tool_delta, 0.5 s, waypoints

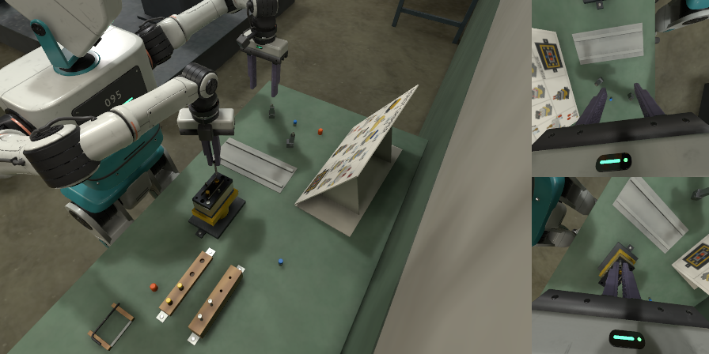R -137 692 583, 0 100 0, 100 0 0, 9. L -2 654 844, 0 100 0, -86 0 50, 65. Base. Camera 882, 0 80 60, 100 -1 0

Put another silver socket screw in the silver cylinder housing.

R500500513500500500492 B500500500
